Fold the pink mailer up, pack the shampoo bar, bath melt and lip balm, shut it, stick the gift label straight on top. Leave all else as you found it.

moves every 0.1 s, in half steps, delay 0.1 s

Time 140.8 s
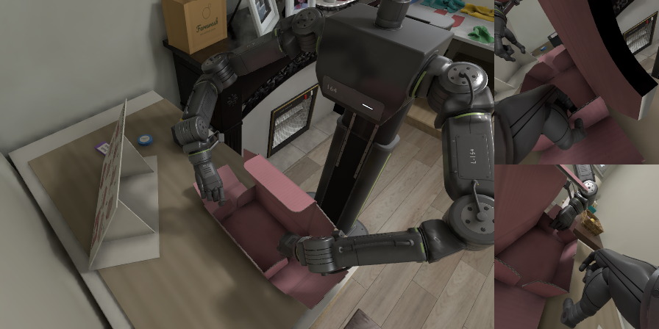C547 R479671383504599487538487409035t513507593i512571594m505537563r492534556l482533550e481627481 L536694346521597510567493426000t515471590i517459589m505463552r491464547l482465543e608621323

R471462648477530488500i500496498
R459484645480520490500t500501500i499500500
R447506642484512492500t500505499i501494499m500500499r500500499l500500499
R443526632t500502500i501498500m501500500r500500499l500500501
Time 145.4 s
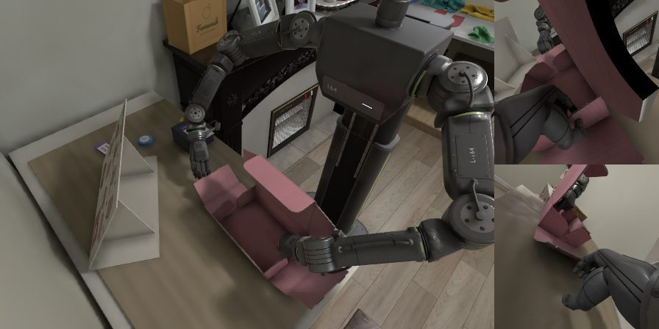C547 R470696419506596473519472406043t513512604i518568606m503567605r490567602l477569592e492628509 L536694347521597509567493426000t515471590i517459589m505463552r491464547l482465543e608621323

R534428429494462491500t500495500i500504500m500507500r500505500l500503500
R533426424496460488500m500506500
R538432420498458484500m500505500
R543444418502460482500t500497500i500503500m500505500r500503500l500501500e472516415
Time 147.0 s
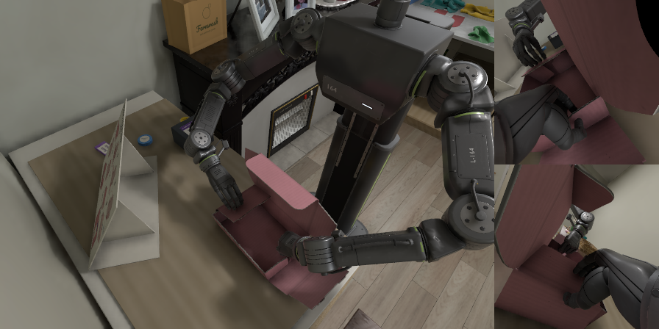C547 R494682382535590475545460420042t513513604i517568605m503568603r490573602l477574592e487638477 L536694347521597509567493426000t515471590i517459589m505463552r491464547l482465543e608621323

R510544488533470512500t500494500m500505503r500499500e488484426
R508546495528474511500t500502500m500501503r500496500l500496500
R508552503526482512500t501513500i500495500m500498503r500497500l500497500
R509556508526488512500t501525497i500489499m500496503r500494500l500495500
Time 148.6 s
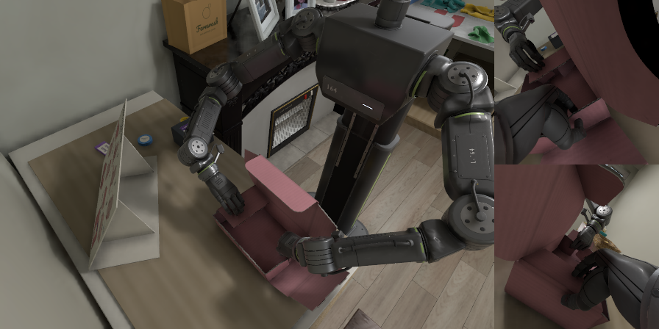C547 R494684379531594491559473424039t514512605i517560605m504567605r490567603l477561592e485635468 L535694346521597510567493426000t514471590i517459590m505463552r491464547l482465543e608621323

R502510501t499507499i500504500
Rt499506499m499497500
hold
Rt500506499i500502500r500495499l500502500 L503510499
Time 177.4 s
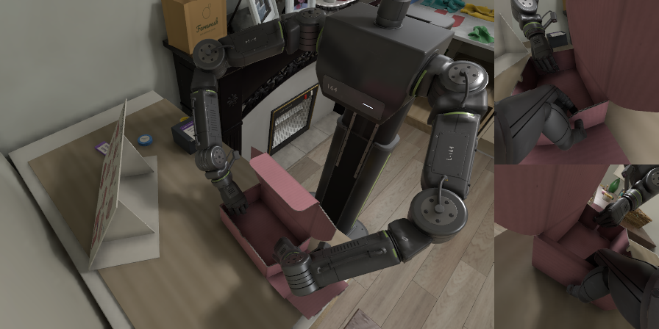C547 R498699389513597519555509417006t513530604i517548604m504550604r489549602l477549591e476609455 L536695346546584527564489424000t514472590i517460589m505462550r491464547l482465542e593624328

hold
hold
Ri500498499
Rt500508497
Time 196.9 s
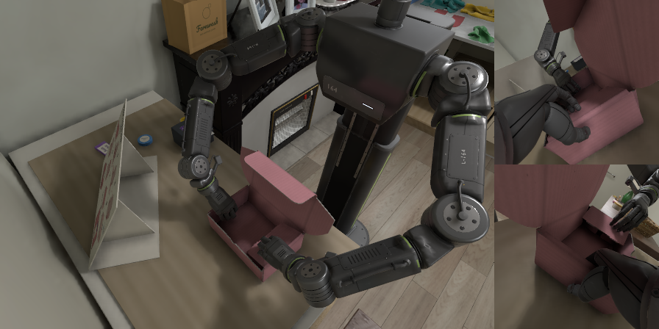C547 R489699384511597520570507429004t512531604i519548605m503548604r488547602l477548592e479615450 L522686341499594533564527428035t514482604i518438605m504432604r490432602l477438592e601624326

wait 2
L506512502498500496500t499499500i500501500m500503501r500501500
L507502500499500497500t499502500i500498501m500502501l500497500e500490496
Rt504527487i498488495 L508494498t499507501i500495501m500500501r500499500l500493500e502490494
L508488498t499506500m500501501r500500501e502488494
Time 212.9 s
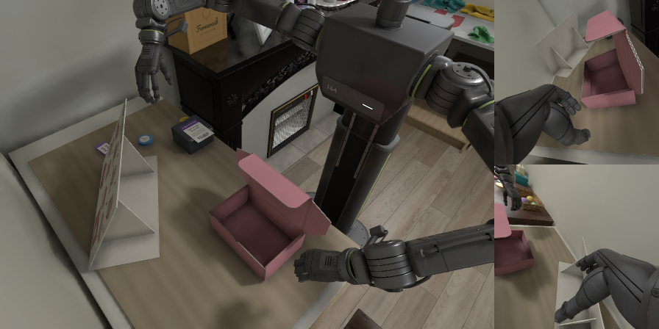C547 R443614427516598493466499406080t512493604i518585605m503586605r490586602l477585587e485582512 L540663319504599513595501468035t512484604i517437606m503436606r489436602l477435592e629600317

R428496582502554501500
R430500583502554501500
R430500583502554501500
R430502583502554501500
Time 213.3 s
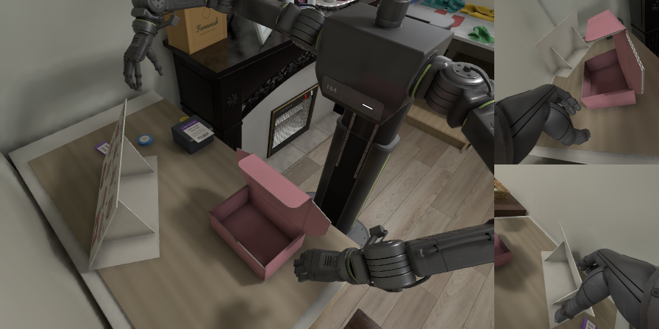C547 R432614439514598489441499419080t512493604i518585605m503586605r490586602l477585587e488585517 L540663319504599513595501468035t512484604i517437606m503436606r489436602l477435592e629600317

R428508582500554500500
R428520582500554500500
R431548581502554501500
R434576576502550501500
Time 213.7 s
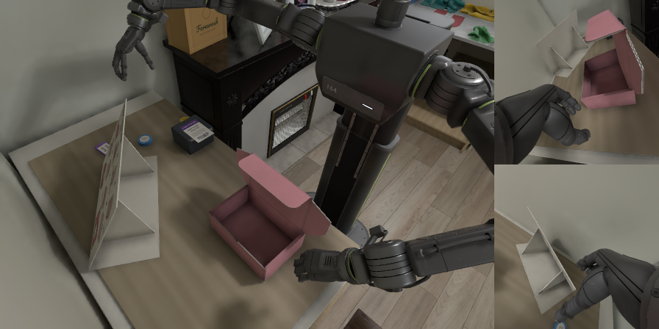C547 R419618453510598485419500442080t512493604i518585605m503586605r490586602l477585587e490588520 L540663319504599513595501468035t512484604i517437606m503436606r489436602l477435592e629600317

R444606564502542501500
R455628552502534501500
R466642542502528501500
R471650538502524501500
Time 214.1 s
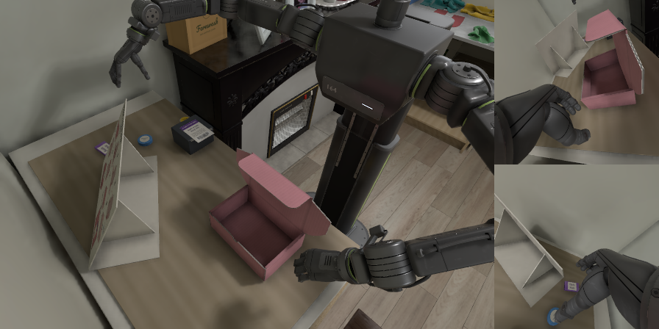C547 R412634460508598484410500457080t512493604i518585605m503586605r490586602l477585587e491591521 L539663319504599513595501468035t512484604i517437606m503436606r489436602l477435592e629600317

R473652535501522503500
R474654533501522503500
R474654533501522503500
R475654531502520501500
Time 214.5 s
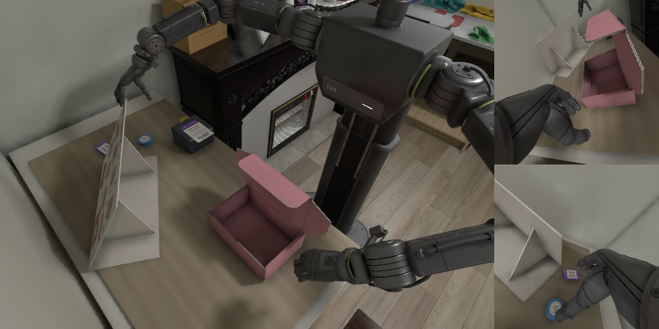C547 R408657465506598483405500468080t512493604i518585605m503586605r490586602l477585587e489593518 L540663319504599513595501468035t512484604i517437606m503436606r489436602l477435592e629600317

R478654531502518501500e461534442
R481652526502516501500
R488634518501512503500
R492608512
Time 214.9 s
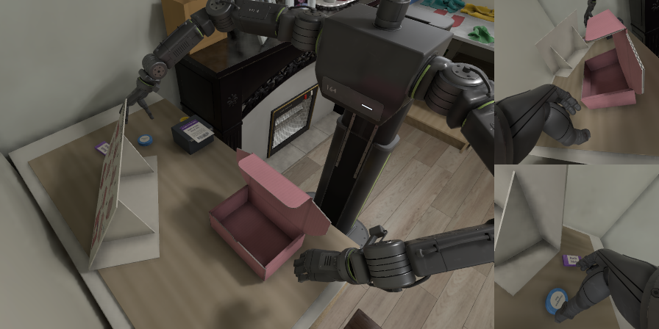C547 R404679469505598482403501476080t512493604i518585605m503586605r490586602l477585587e483599510 L539663319504599513595500468035t512484604i517437606m503436606r489436602l477435592e629600317

R498572506
R501540503
hold
R502506501502500501500
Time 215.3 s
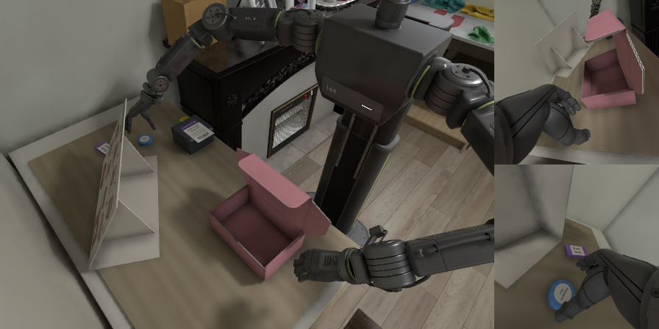C547 R403688469504598482403500477080t512493604i518585605m503586605r490586602l477585587e482603506 L539663319504599513595501468035t512484604i517437606m503436606r489436602l477435592e630600317

hold
hold
R503498499
hold
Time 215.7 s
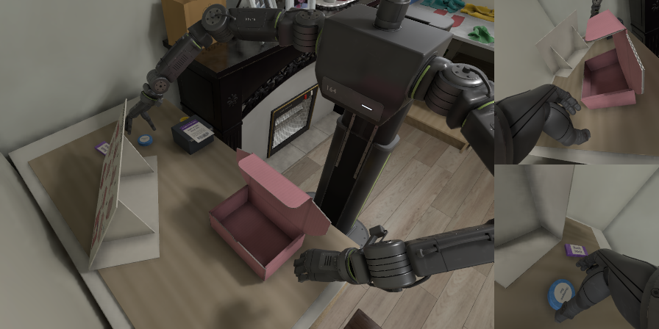C547 R403689470504598483403500478080t512493604i518585605m503586605r490586602l477585587e481603506 L539663319504599513595501468035t512484604i517437606m503436606r489436602l477435592e629600317

L503498499
hold
hold
R504516498 L503498499
R505532496
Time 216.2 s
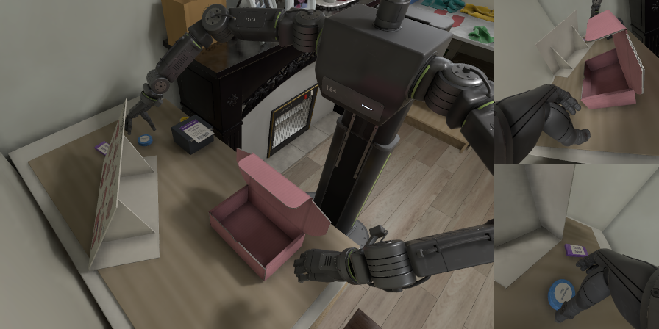C547 R403689469504598483403500477080t512493604i518585605m503586605r490586602l477585587e481603505 L540663319504599513595501468035t512484604i517437606m503436606r489436602l477435592e629600317

R508548495
R508552495
R506550499
R504542498
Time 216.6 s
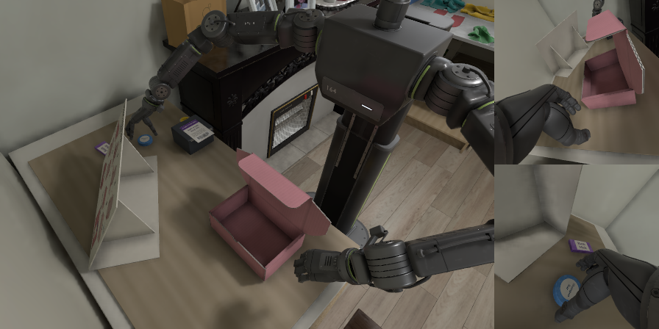C547 R404697469504598483403500477080t512493604i518585605m503586605r490586602l477585587e481608502 L539663319504599513595501468035t512484604i517437606m503436606r489436602l477435592e630600317

R504530500
hold
hold
R502500501t500503500i500499500m500497500r500498500l500498501
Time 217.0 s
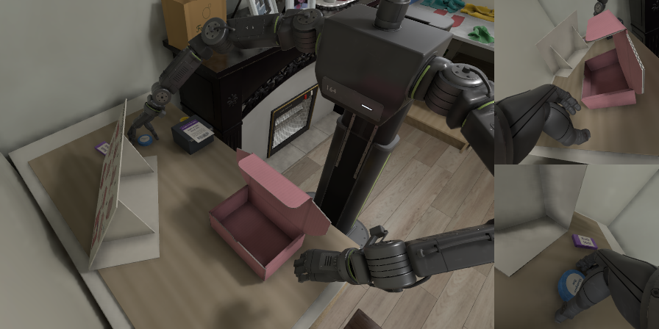C547 R404701469504598483403500477080t512493604i518585605m503586605r490586602l477585587e481612501 L540663319504599513595501468035t512484604i517437606m503436606r489436602l477435592e630600317

Rt500509500i500494500m500492500r500493500l500494503
Rt500512500i500490500m500488500r500489500l500491504
Rt500511500i500490500m500488500r500489500l500491503
Rt500511500i500490500m500488500r500489500l500489502
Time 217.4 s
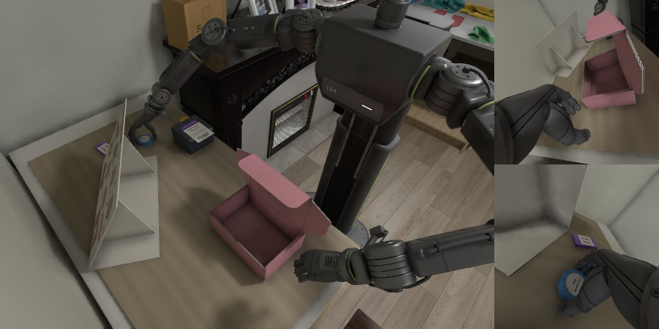C547 R404701469504598483403500477058t513505605i517576606m503575605r490576602l477576591e481612501 L540663319504599513595501468035t512484604i517437606m503436606r489436602l477435592e630600317

Rt500505500i500490500m500495500r500490500l500494500
Rt500501500i500501500m500500499r500495500l500497500
Rt500508500i500502500m500499500
Rt501516499i500499500m500497500
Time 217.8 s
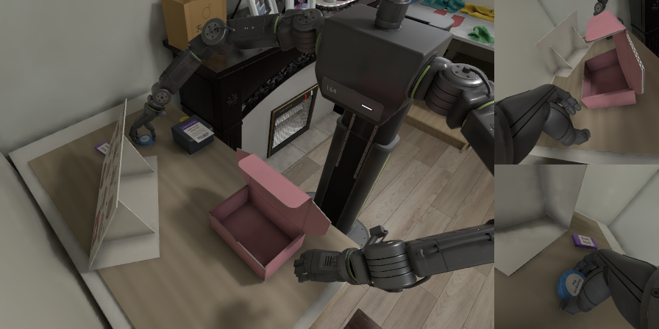C547 R404701469504598483403500477052t513508605i518572606m503572605r490568602l477570592e481612501 L540663319504599513595501468035t512484604i517437606m503436606r489436602l477435592e630600317

Rt501519498i500493500m500494500
Rt500516498m500492499
Rt500516497i500490499m501490498r500497499l500498500
hold
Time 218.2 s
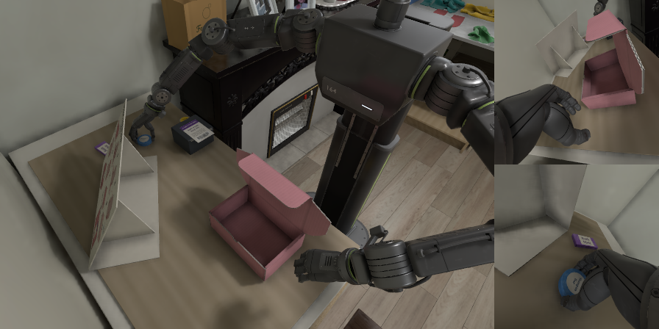C547 R404701469504598483403500477049t513511605i518572606m503573605r490568602l477570592e481612501 L540663319504599513595501468035t512484604i517437606m503436606r489436602l477435592e630600317

Rr500496499
Rt500518497i499493499m500491499
hold
hold
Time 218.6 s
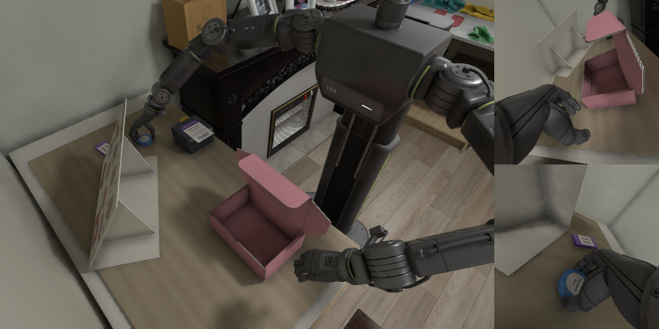C547 R404701469504598483403500477049t513510605i518571605m503572605r489566602l477568592e481612501 L540663319504599513595501468035t512484604i517437606m503436606r489436602l477435592e630600317

hold
hold
R504494500
hold
hold
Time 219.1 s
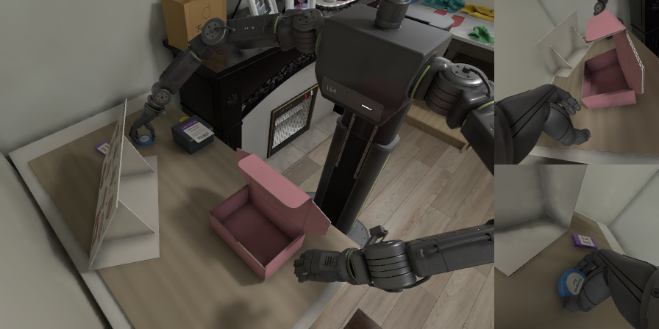C547 R404700469504598483403500477049t513510605i518571605m503572605r489566602l477568592e481612501 L540663319504599513595501468035t512484604i517437606m503436606r489436602l477435592e630600317

hold
Rt499518497
hold
hold
R501470498
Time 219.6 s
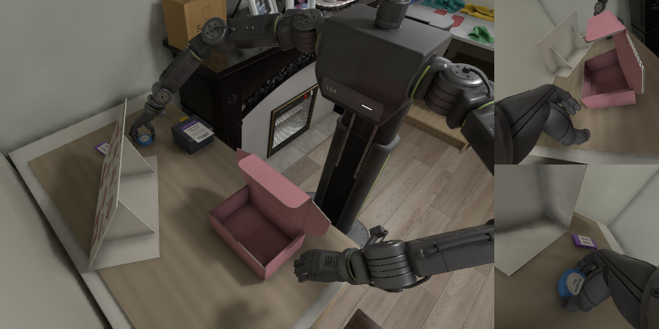C547 R404700469504598483403500477049t513510605i518571605m503572605r489566602l477568592e481611501 L540663319504599513595501468035t512484604i517437606m503436606r489436602l477435592e630600317

R501442498
R504402498
R509374497500498500500
R515354491500494500500
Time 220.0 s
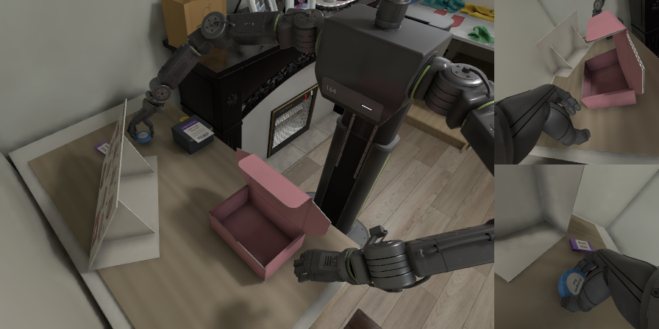C547 R404689468503598483403499477048t513510604i518571605m503572605r489566602l477568592e481603506 L539663319504599513595500468035t512484604i517437606m503436606r489436602l477435592e630600317

R519344486500492500500
R522340481501488498500
R523338479501488498500
R524338477500486500500
